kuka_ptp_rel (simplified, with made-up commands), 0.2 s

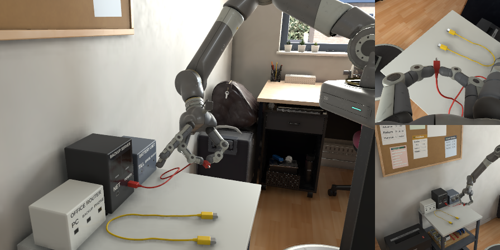R joints 54 57 35 106 0 55 -62, 526 -35 98, 0 71 -71, 99 10 10, 9, tips 0 -19 157, 30 127 155, 0 13 160, -30 124 157. Torso joints 752. Base. Camera 740 754 468, -19 -93 -30, -98 20 1

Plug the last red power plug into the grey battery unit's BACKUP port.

PTP_REL {A1 4.17, A2 -1.85, A3 1.33, A4 5.04, A5 8.51, A6 -8.76, A7 4.26}
GRIP(0.0)
